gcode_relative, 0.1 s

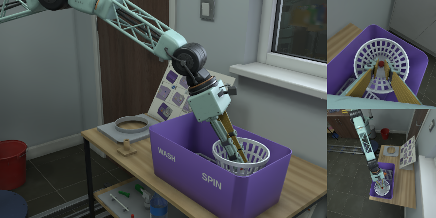R 1245 186 148, 49 8 -87, 15 -99 -1, 22. Base. Camera 1551 -757 691, -48 79 -37, 85 52 1

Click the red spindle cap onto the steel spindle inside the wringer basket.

G91 G1 X-0.1 Y-0.1 Z-2.0 A0.0 B0.0 C0.0 S0.0
